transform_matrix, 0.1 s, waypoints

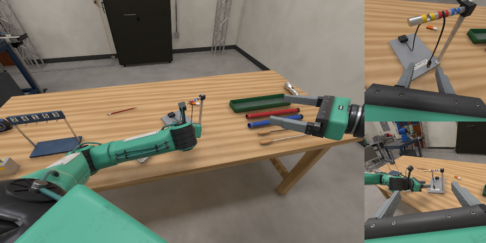R 549 -30 358, 20 94 -27, 98 -20 0, 110. L 593 265 129, 77 32 -56, 38 -92 -1, 46. Camera 129 40 619, 65 35 -67, 47 -88 0
right matrix: 0.051 0.979 0.198 0.549 0.260 -0.204 0.944 -0.030 0.964 0.003 -0.265 0.358; gripper: 0.110
left matrix: 0.520 0.380 0.765 0.593 0.208 -0.925 0.319 0.265 0.829 -0.007 -0.559 0.129; gripper: 0.046

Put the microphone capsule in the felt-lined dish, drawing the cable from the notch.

right matrix: 0.050 0.979 0.198 0.549 0.260 -0.204 0.944 -0.029 0.964 0.004 -0.264 0.358
left matrix: 0.521 0.379 0.765 0.603 0.208 -0.925 0.317 0.260 0.828 -0.006 -0.561 0.109
